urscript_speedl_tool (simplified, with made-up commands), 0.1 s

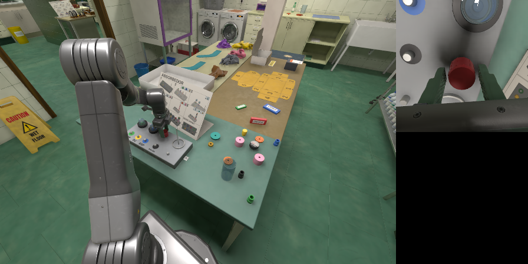R -184 618 613, 0 100 0, 25 0 97, 45. Base. Head -52 45. Camera 696, 0 71 71, 100 0 0

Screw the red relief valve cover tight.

speedl(in_tool([0.001, -0.004, 0.000, 0.00, 0.00, -2.07]), a=5)
rq_move(148)
set_base([0.000, 0.000, 0.00])
set_head([0.00, 0.00])
